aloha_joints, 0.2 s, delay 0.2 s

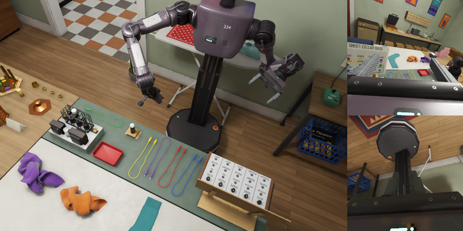R joints 73 50 -97 89 -84 14 -31, 358 -240 158, -42 17 -89, -38 -93 0, 26. L joints -18 21 53 144 -67 5 -103, 409 273 493, 85 -53 -7, -50 -83 25, 110. Torso joints 889. Base. Camera 1250 60 1277, -58 -13 -80, -30 95 7
[-0.323, 0.371, 0.931, 2.508, -1.165, 0.094, -1.804, 1.00, 1.282, 0.877, -1.698, 1.551, -1.462, 0.247, -0.541, 0.24, 0.889, 0.000, 0.000, 0.000]

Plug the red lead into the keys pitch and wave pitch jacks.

[-0.314, 0.383, 0.917, 2.480, -1.162, 0.092, -1.816, 1.00, 1.283, 0.855, -1.700, 1.529, -1.466, 0.251, -0.539, 0.24, 0.889, 0.078, 0.092, -0.053]
